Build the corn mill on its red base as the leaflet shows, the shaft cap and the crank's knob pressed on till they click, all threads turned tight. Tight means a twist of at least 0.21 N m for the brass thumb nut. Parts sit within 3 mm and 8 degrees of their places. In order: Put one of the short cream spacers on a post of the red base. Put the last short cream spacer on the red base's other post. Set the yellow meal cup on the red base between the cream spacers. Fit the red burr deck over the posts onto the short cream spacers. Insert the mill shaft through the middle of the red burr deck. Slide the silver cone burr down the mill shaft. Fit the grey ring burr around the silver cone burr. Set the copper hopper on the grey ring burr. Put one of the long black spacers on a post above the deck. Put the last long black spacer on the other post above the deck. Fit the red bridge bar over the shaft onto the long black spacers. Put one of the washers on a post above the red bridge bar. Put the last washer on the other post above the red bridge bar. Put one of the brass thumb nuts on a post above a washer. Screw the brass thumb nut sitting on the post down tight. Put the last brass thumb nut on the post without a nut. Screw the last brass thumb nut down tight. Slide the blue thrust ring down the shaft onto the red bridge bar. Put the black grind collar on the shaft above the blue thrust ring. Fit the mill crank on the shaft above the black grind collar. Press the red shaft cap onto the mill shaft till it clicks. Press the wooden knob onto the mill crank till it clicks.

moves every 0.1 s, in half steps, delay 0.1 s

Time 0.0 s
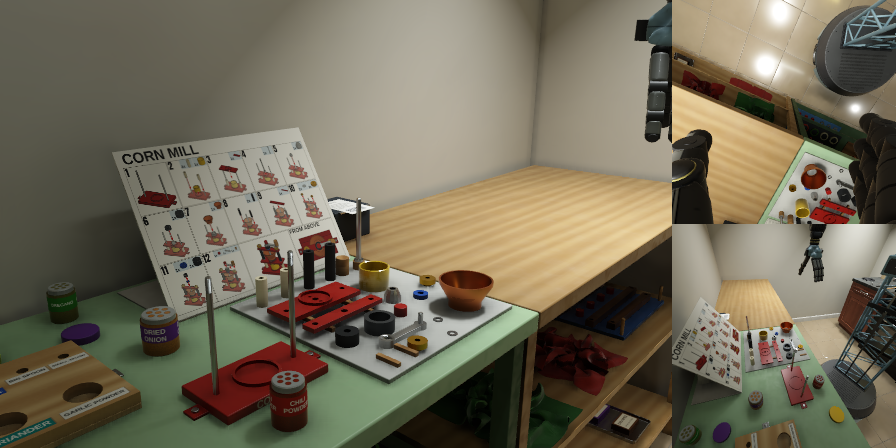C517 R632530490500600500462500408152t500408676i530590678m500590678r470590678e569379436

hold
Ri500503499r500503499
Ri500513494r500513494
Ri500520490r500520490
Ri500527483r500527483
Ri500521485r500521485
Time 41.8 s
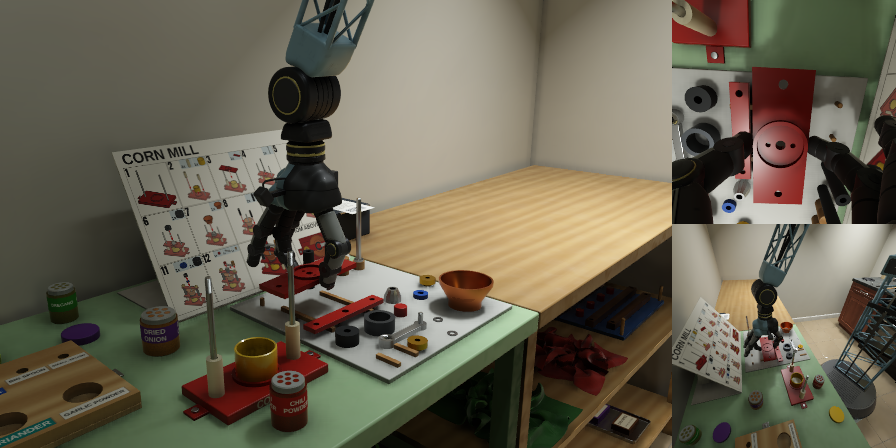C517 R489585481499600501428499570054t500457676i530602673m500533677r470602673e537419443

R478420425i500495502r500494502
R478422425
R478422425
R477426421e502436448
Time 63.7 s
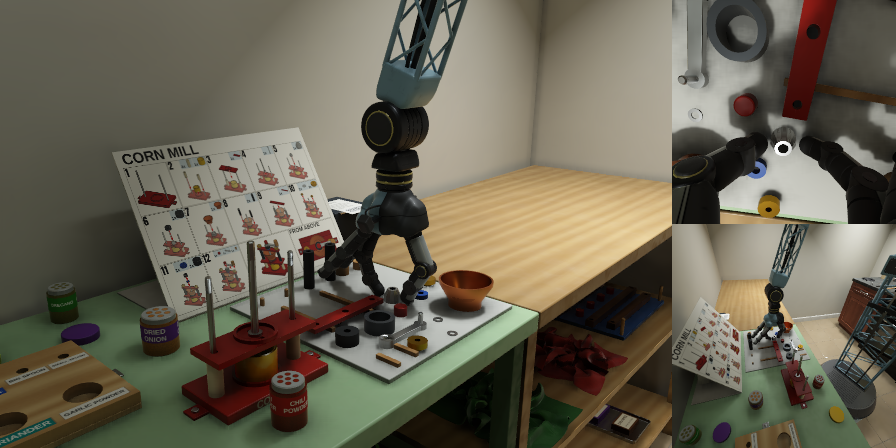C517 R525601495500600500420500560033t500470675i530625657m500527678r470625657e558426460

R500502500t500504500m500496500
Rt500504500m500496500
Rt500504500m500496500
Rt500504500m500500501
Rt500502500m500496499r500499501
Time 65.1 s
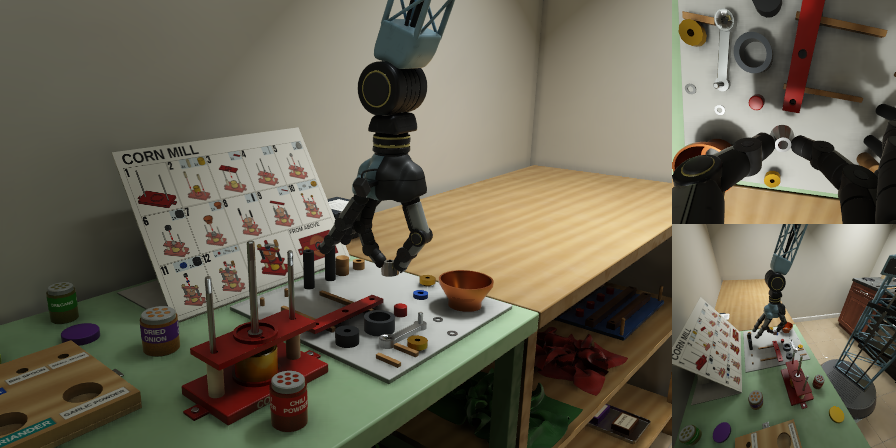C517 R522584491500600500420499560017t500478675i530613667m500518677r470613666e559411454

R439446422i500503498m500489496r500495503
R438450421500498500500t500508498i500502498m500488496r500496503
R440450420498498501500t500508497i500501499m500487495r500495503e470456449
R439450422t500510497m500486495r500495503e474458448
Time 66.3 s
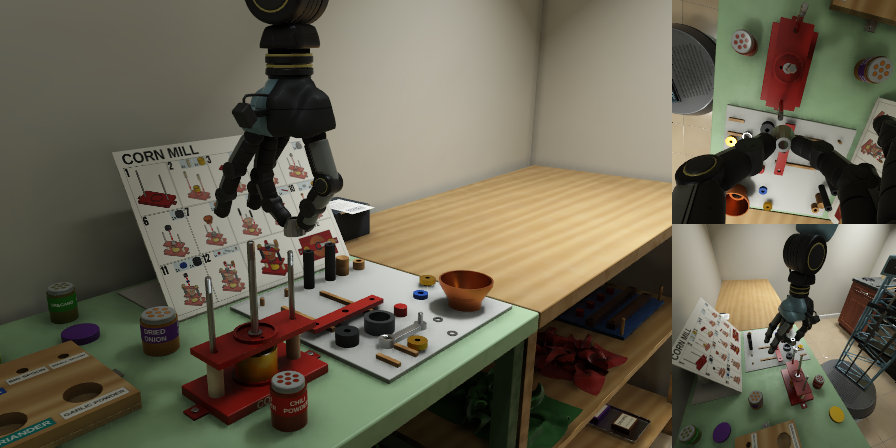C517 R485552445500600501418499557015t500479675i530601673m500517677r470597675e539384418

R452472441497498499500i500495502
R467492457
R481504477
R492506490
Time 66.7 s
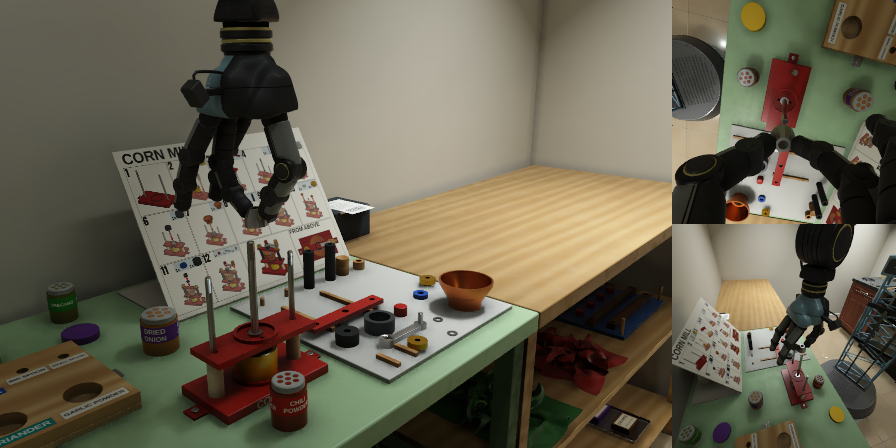C517 R476547433500600500417500556015t500479675i530595676m500517677r470596676e535381409

hold
hold
hold
R503516501498500507500
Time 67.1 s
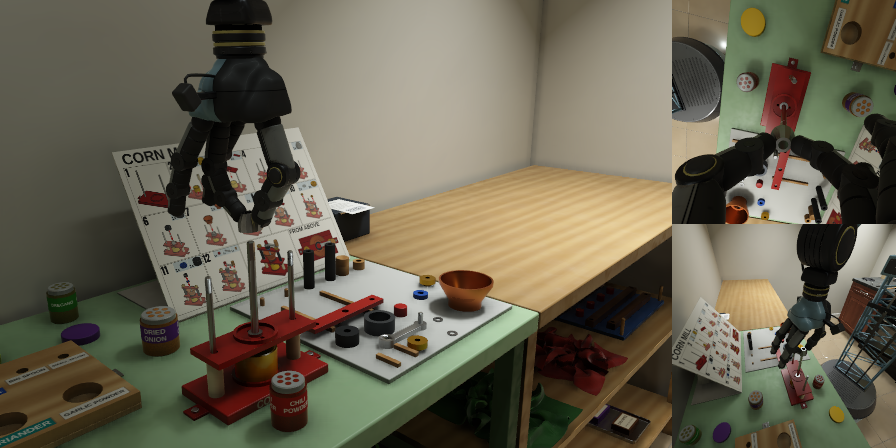C517 R475547431500600500417500556015t500479675i530594676m500517677r470596676e534382409

R503528501498500511500
R505530502497500510500
R501520502
R500510500
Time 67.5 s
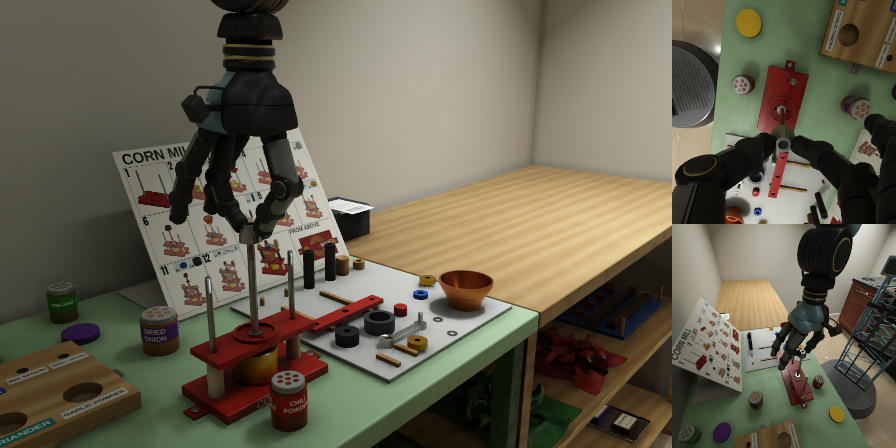C517 R475552432495600499417497556015t500479675i530594676m500517677r470596676e535384412

R499504498
hold
hold
R500524500
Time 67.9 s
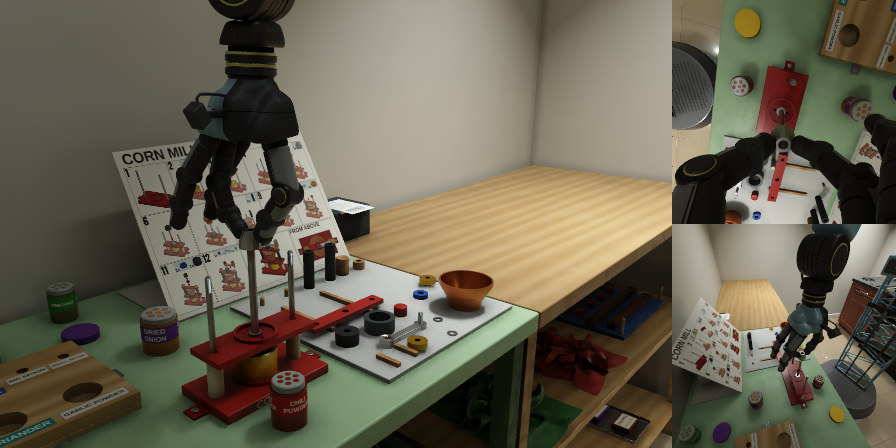C517 R475553432495600498417497556015t500479675i530594676m500517677r470596676e535385413

R500550500
R502576499
R498582501
R502586499
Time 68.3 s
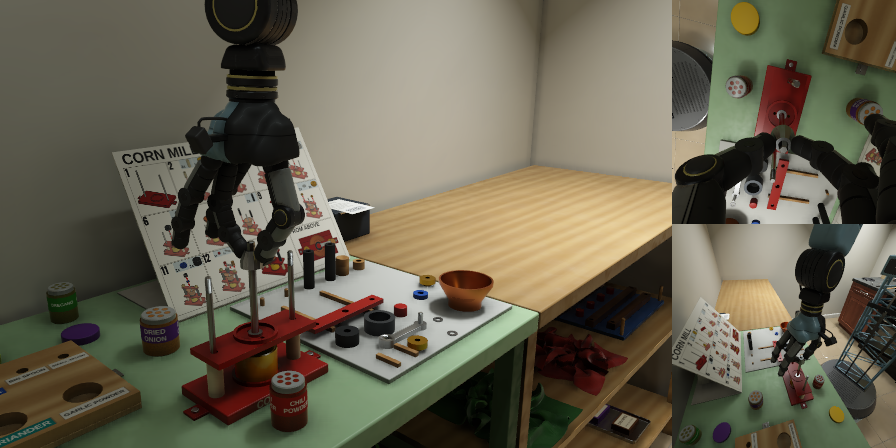C517 R475561432495600498417497556015t500479675i530594676m500517677r470596676e530391415

R501584502
R500574500
R500558500
R502532499
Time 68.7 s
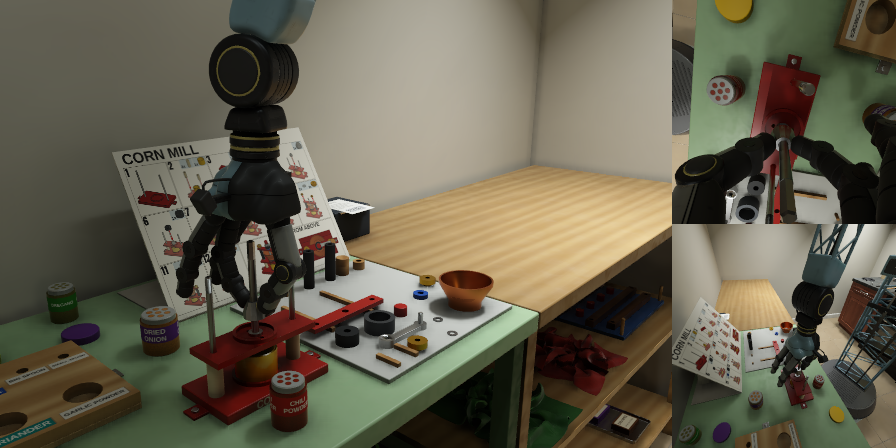C517 R475578432495600498417497556015t500479675i530594676m500517677r470596676e523404418

hold
hold
R500502500
hold
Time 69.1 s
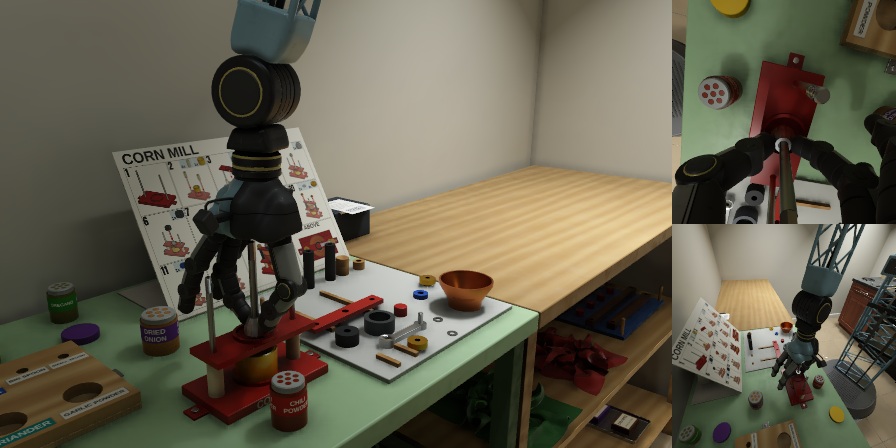C517 R475582432495600498417496556015t500479675i530594676m500517677r470595676e522407418

Rt500507498m500491497
Rt500501500m500499500
Rt500499500m500501500
hold
Rt500499500
Rt500499500m500501500
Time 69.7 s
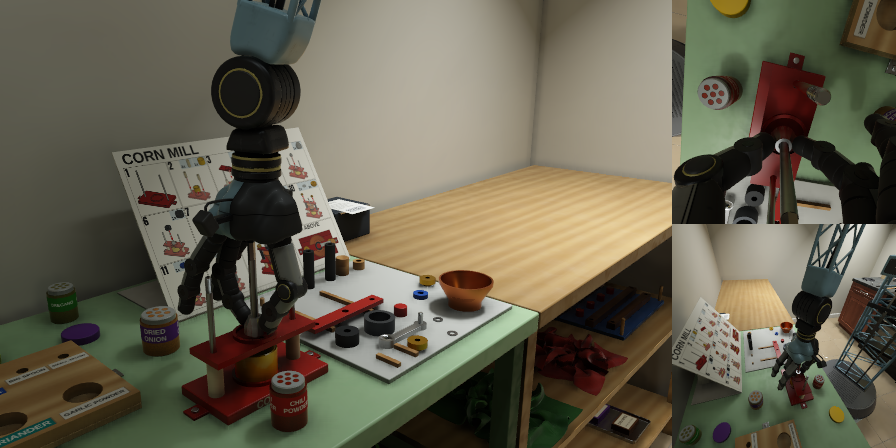C517 R475582432495600498417497556018t500477675i530594676m500519677r470595676e521407418

Rt500495500i500502499m500505500r500502499
Rt500489500i500515492m500511500r500515492
Rt500487500i500517491m500513500r500517491
Rt500487500i500516490m500513501r500516490
Rt500491500i500515489m500510501r500515489
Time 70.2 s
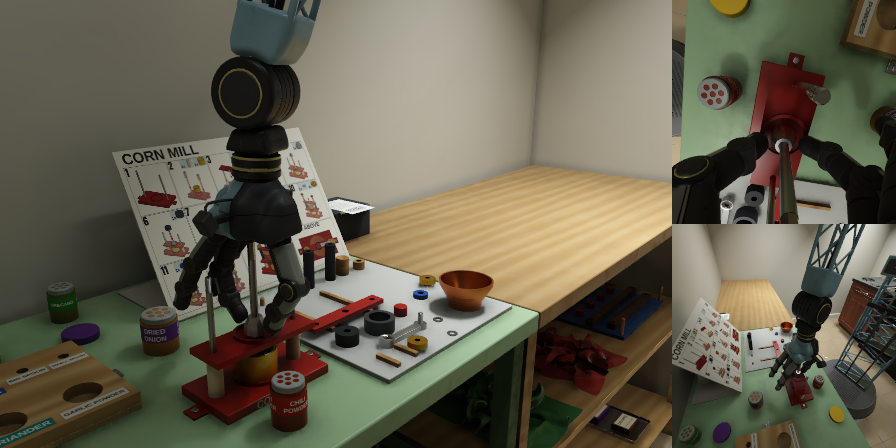C517 R475583432495600498417497556037t500469675i530606670m500528677r470608670e521407418

Ri500513491r500512491
Rr500508493
Ri500505496
Rr500502498
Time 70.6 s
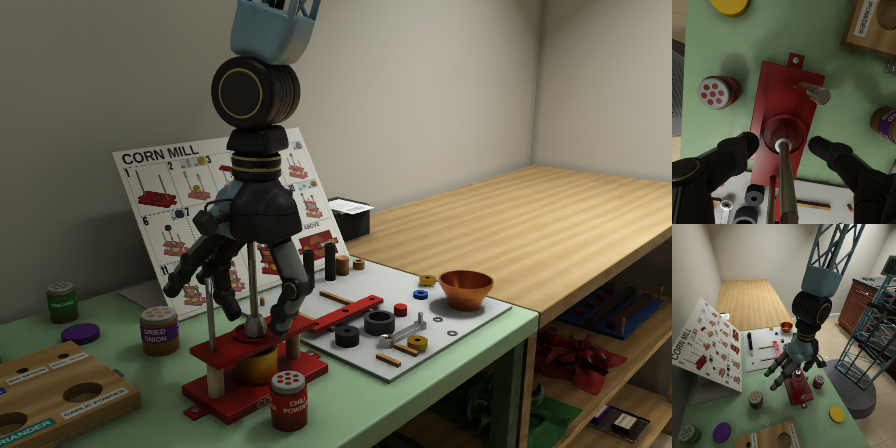C517 R475582432495600498417497556054t500460676i530623659m500538678r470623659e521407418

R500498500
R500486500
R500464500r500505496
R500436500
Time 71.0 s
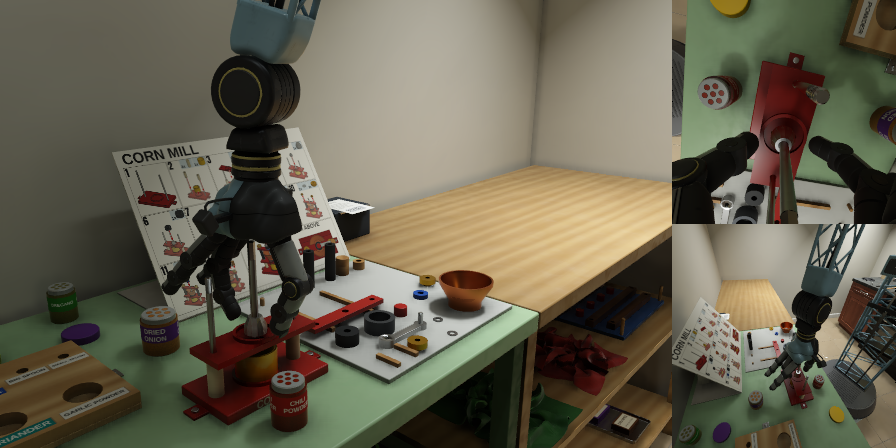C517 R475582432495600498417497556055t500460676i530624657m500538678r470622660e522406418

R502410499r500502498
R500396500e548422486
R500392500e552422485
R509410507499508498500e546434485
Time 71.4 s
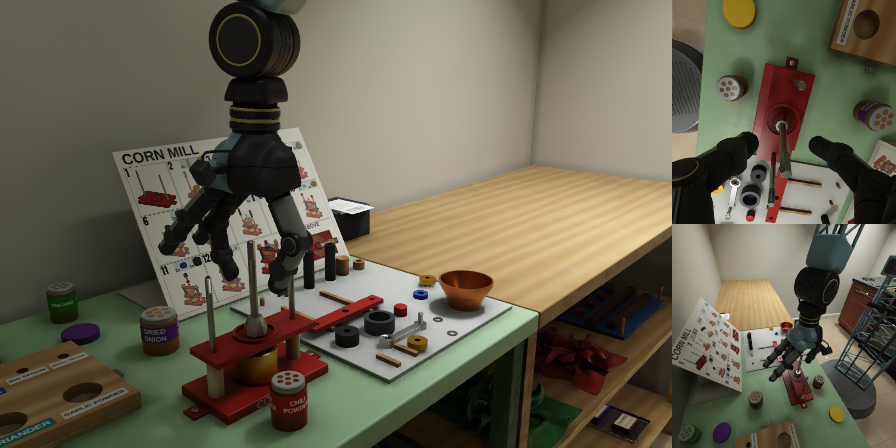C517 R475566432494600499417496556055t500460676i530624657m500538678r470624657e529393415

R520438518499520498500e534452487
R536476529499534498500e520476497
R549508539499548498500e508496504
R559532549499558498500e498512511
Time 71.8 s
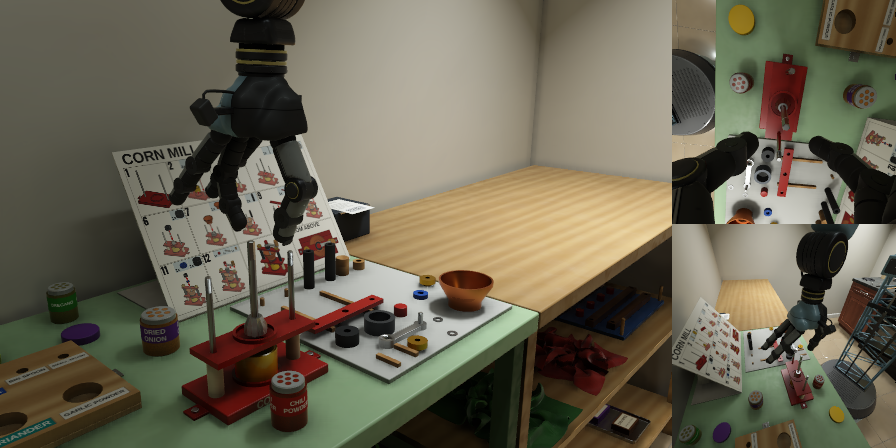C517 R479552435495600499425496566055t500460676i530624657m500538678r470624657e536383413

R562546552499562496500e492524518
R563554554500562496500e488532524
R564560553500562496500e488538530
R564564553499562498500e489542534
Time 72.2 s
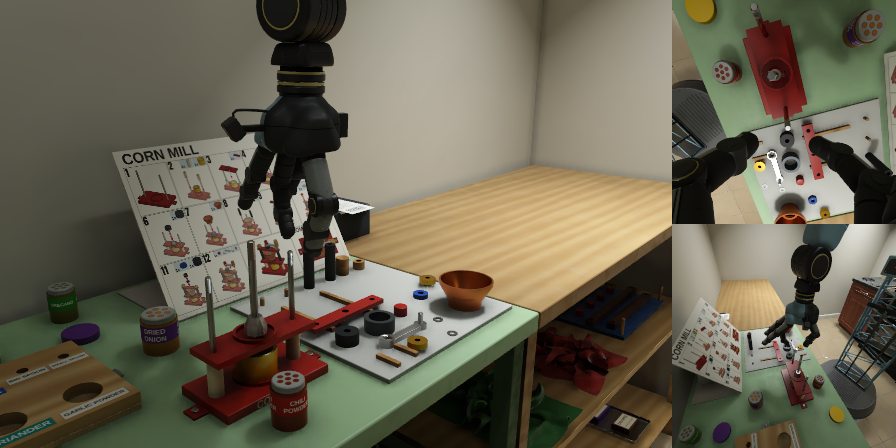C517 R491560445497600500458498591055t500460676i530624657m500538678r470624657e535387417

R565566555499562498500e491548540
R563566555499562498500
R564566553499562498500
R564568551499560498500
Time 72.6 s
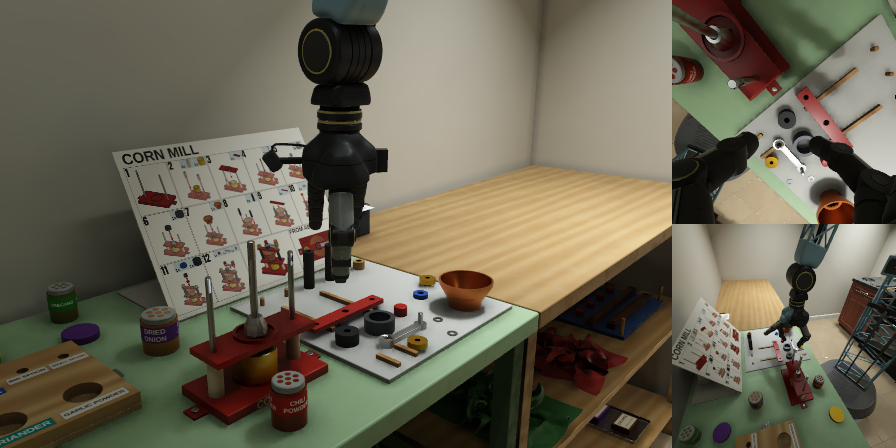C517 R504573456499600501500499600055t500460676i530624657m500538678r470624657e534396425

R559566550499556498500
R547560540500546500500
R533552526500532500500
R518536513502516499500
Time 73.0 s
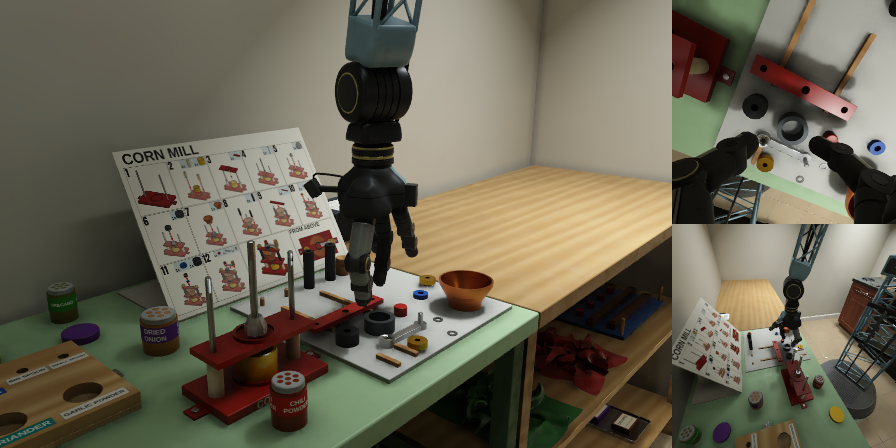C517 R516587465500600500539500592055t500460676i530624657m500538678r470624657e535407435

R506518504502506499500
hold
hold
hold
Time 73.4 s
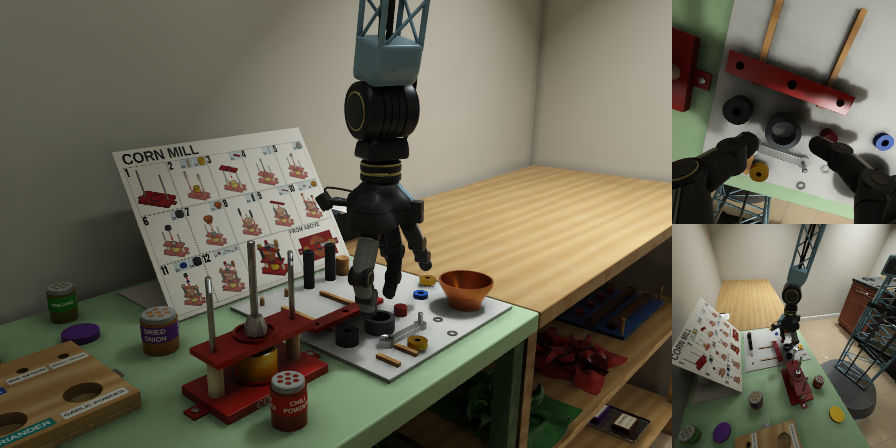C517 R518591467500600500546500589055t500460676i530624657m500538678r470624657e535412437

R500520500
R500538500
R502546499
R499536503
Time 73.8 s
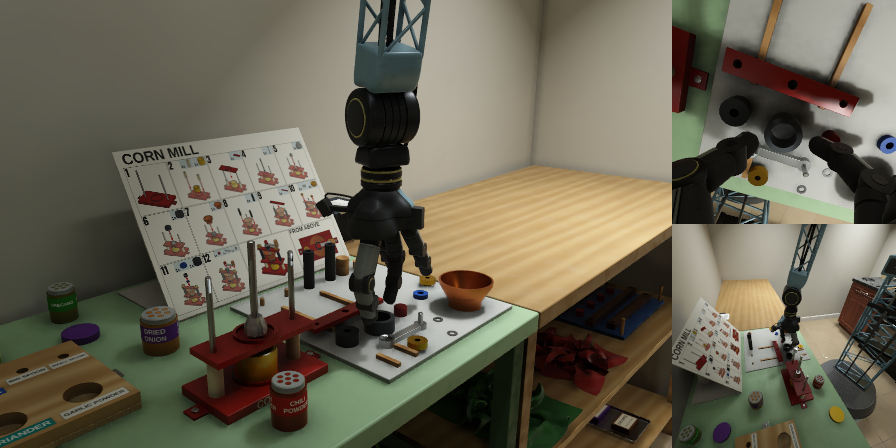C517 R518595467500600500545500589055t500460676i530624657m500538678r470624657e534415438

R502522499
hold
hold
hold
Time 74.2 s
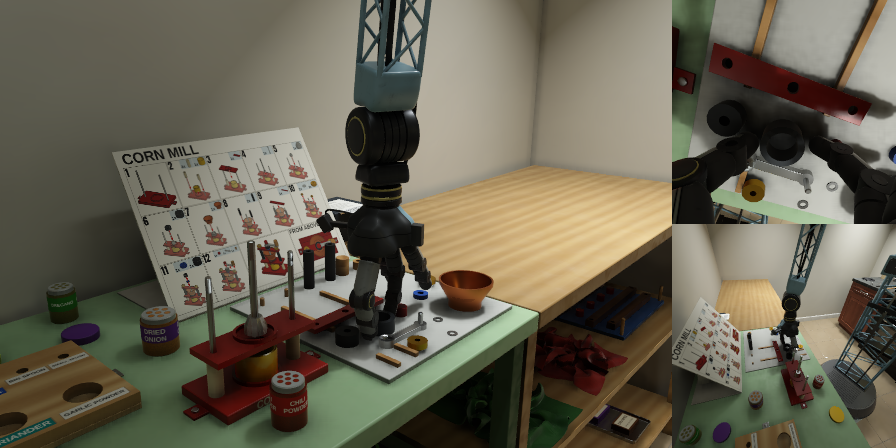C517 R518600467500600500545500589055t500460676i530624657m500538678r470624657e533419440

Rt500503500m500496500
Rt500504500m500495500
Rt500504500m500495500
Rt500504500m500495500
Rt500504500m500495500
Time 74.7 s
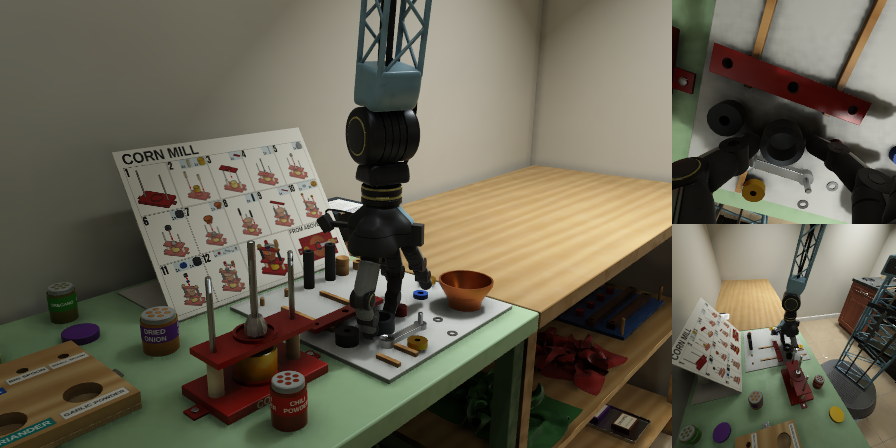C517 R518600467500600500545500589048t500463676i530624657m500534678r470624657e533419440

Rt500499500m500495500
R500500500t500502500m500496499
Rt500508498i500495504m500488496r500495504
Rt500514497i500493506m500481494r500493506
Rt500515496i500492506m500479493r500492506
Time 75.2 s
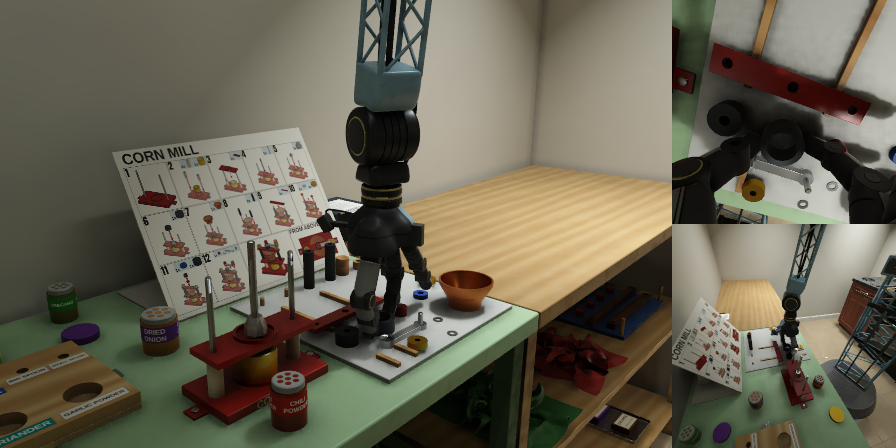C517 R518600467500600500545500589043t500464676i530623658m500530678r470623658e533419440

R500488500t500515496i500492506m500478493r500492506
R499468498t500515496i500492506r500492506
R491444493500494500500i500492505r500492505
R478424481500486500500i500492505r500492505
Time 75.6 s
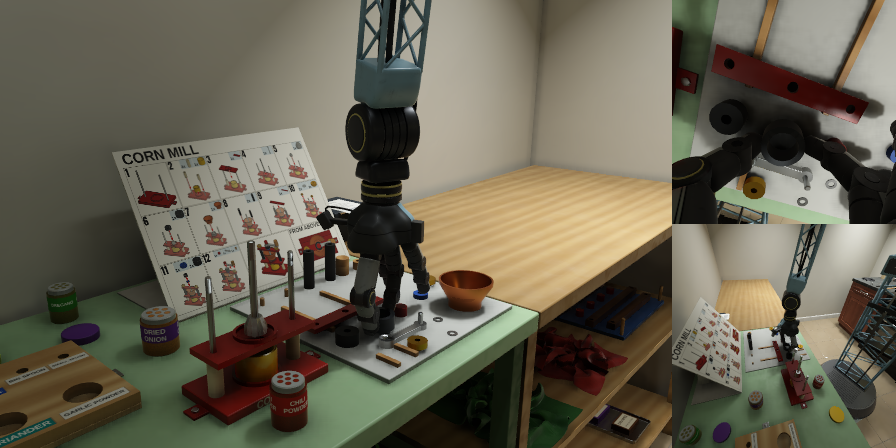C517 R518598467500600500545500589041t500466675i530613666m500530678r470613666e534417439

R461412470500476500500i500492505r500492505
R450406459500470500500i500492505r500492505
R445406454499466498500i500492505r500492505
R441406451499464498500i500493504r500493503
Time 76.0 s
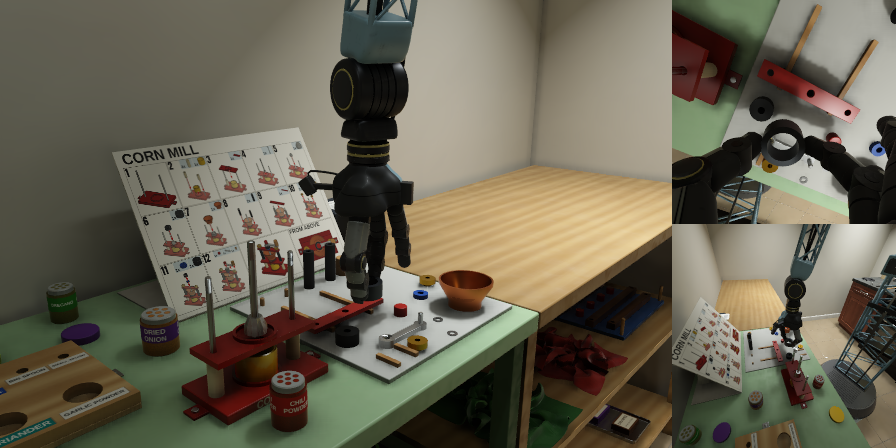C517 R511581462500600501532500595041t500466675i530603672m500530678r470603672e533403430

R439408450499462498500
R438410448500462500500
R435416445498460501500i500499500r500498501
R429426441498456501500
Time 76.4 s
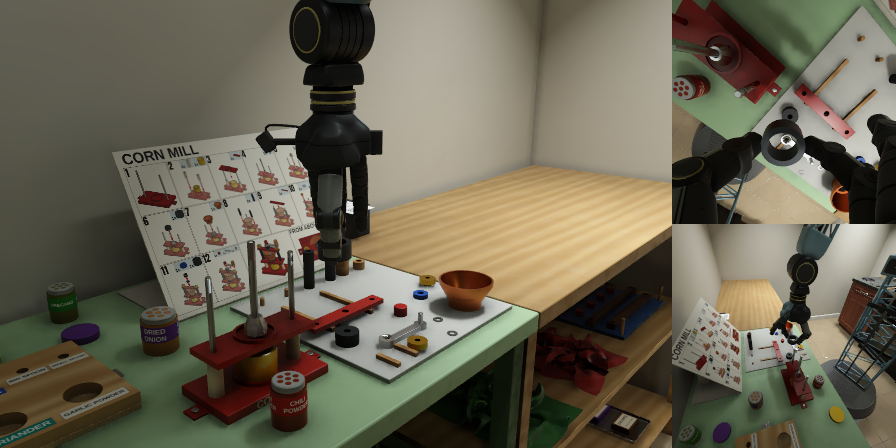C517 R499563452500600501507499600041t500466675i530597676m500530678r470596675e532389415

R423440437499452498500e500468453
R419452432499450498500i500498500e493480458
R426472438500454500500
R441498450498462501500
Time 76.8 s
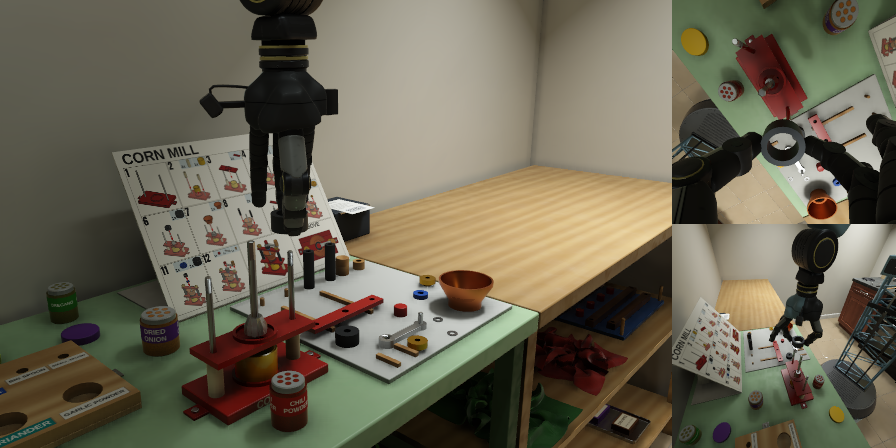C517 R484550439500600501475500597041t500466675i530596676m500530678r470595676e532381405

R462538467500476500500
R479574484500488500500
R493600494
R500608500
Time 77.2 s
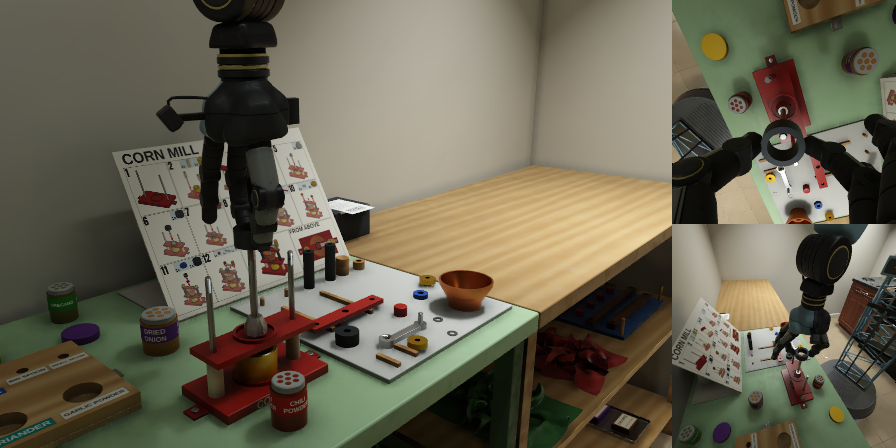C517 R475556432500600501456500590041t500466675i530594676m500530678r470595676e526387403

R501598502
R502576499
R499546498
R502520499
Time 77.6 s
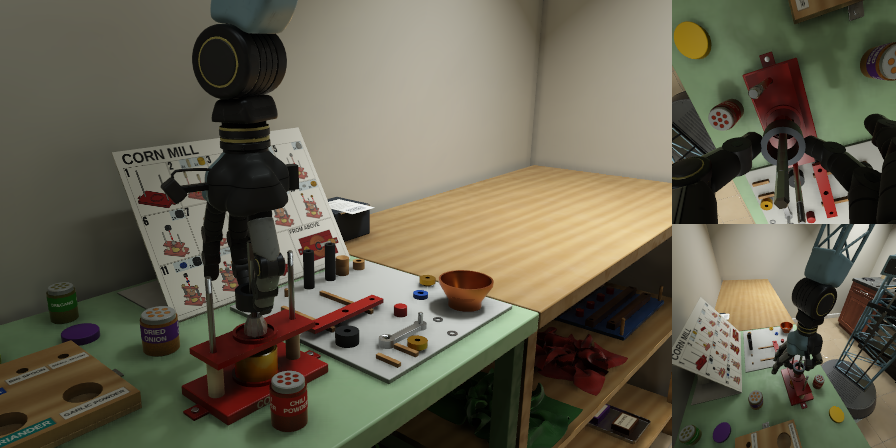C517 R475575432501600500456500590041t500466675i530594676m500530678r470595676e518401407

hold
hold
hold
R500512500498500501500
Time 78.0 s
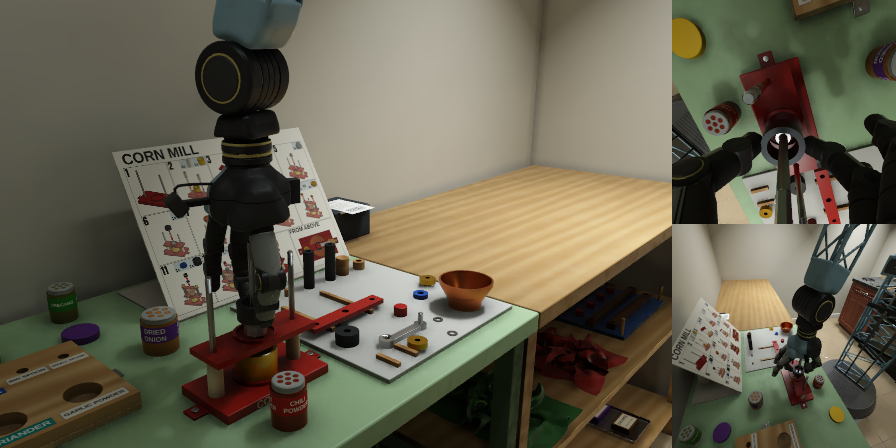C517 R475578432500600500456500590041t500466675i530594676m500530678r470595676e517404408

R500522500497500503500
R500526500
R498518501
R500512500
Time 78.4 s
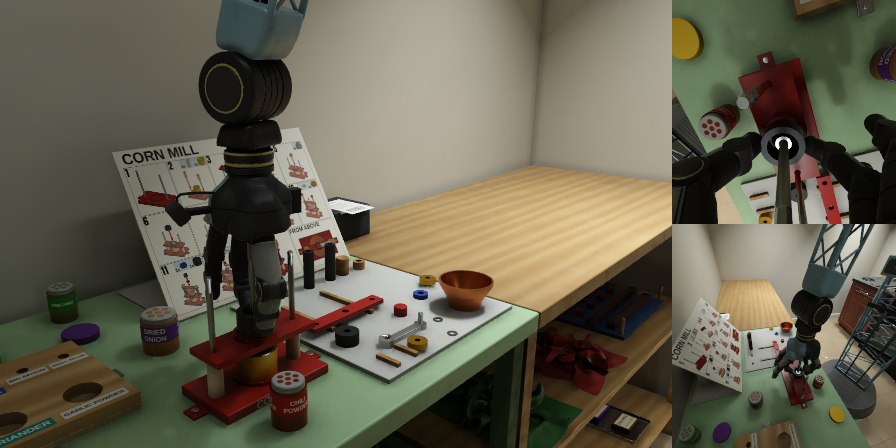C517 R475582432499600499456500590041t500466675i530594676m500530678r470595676e517406411

R500510500
hold
hold
hold
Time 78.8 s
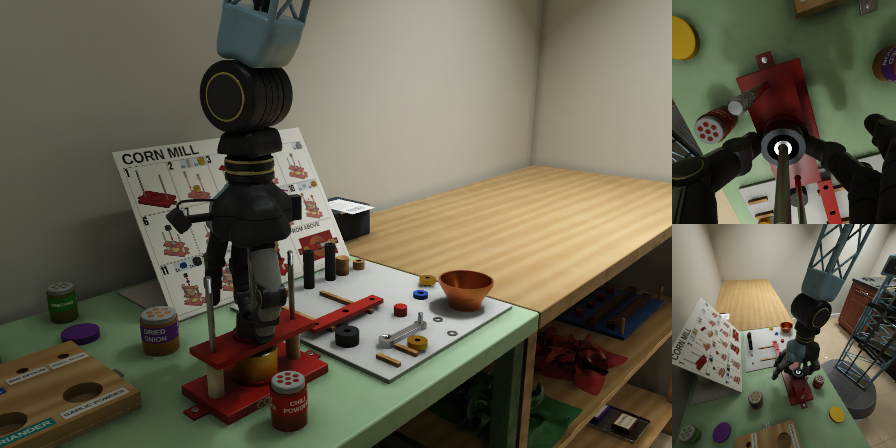C517 R475583432499600499456500590041t500466675i530594676m500530678r470595676e516408411

hold
R502504499t500511497m500483495
Rt500504499m500494499
Rt500499500m500500501
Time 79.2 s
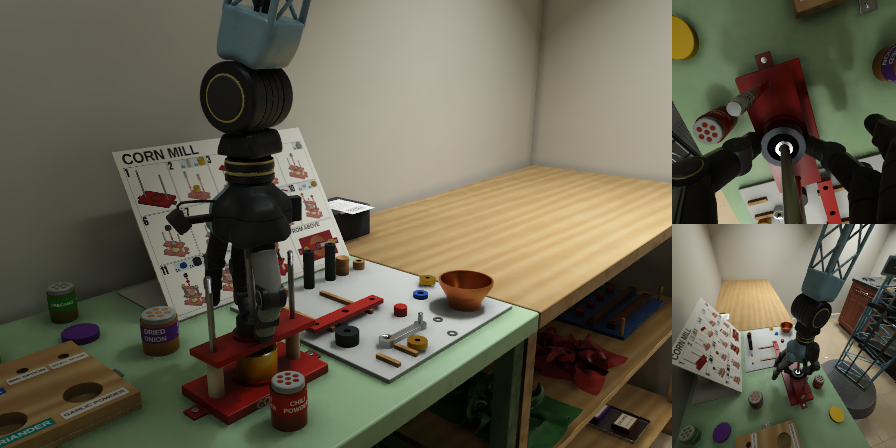C517 R475584432498600499456500590041t500466675i530594676m500530678r470595676e516408411

R500502500m500501500
R500500500t500499500
Rt500499500m500501500
Rt500497500i500502499m500503500r500502499
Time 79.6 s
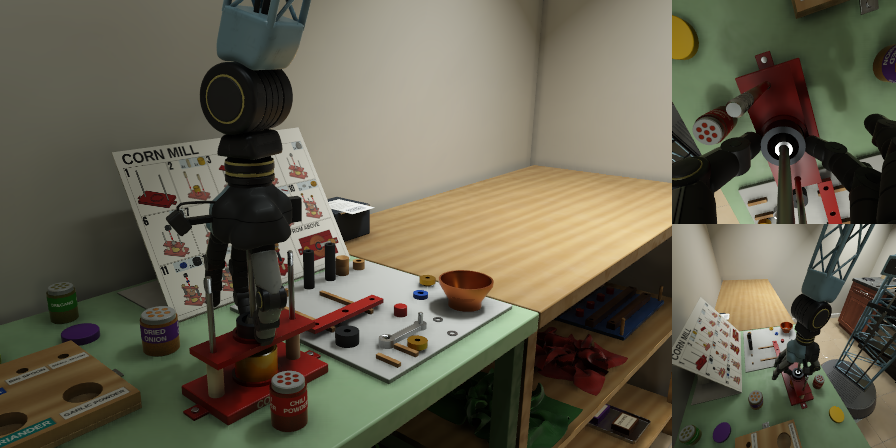C517 R475584432499600499456500590045t500464675i530594676m500532678r470595676e516408411

Rt500493500i500511495m500508500r500511494
Rt500490500i500520489m500513500r500519489
Rt500488500m500513500r500520488
Rt500488500i500515490m500511500r500517488
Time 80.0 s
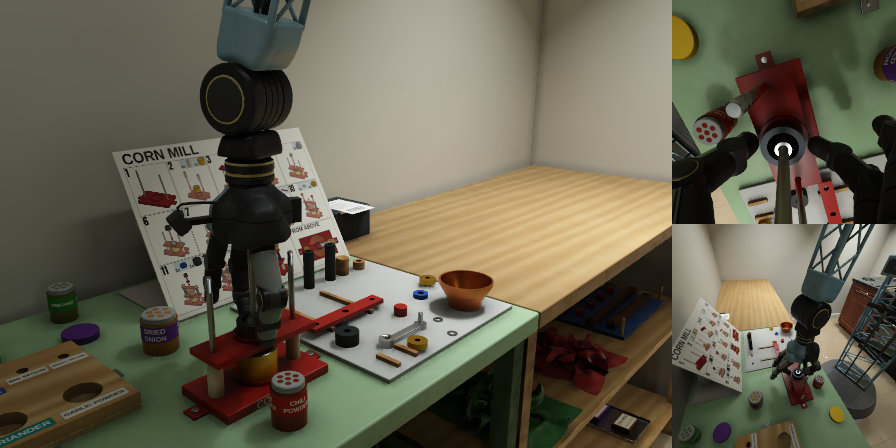C517 R475584432499600499456500590058t500459675i530605671m500539678r470605671e516408411

Rt500488500i500511492m500510500r500511492
Rt500488500i500509493m500511500r500507494
Rt500488500i500506495m500511500r500504497
Rt500488500m500511500
